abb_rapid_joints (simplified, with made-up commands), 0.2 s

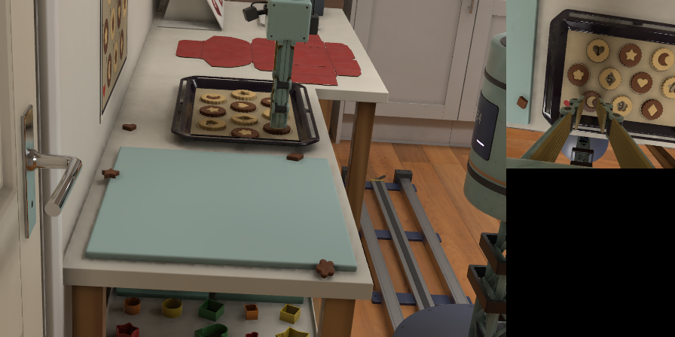R joints -1 41 136 -2 3 3, 563 11 841, 0 0 -100, 0 -100 0, 32. Torso joints 160. Camera 685 1638 1399, -4 -92 -39, -100 2 7
MoveAbsJ [-1.3,41.3,135.6,-1.7,3.1,2.9], v10, fine, tool0;
g_MoveTo 31.7;
Set_torso [160.1];

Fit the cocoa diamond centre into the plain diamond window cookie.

MoveAbsJ [-3.8,39.3,135.7,-0.9,5.0,7.8], v150, fine, tool0;
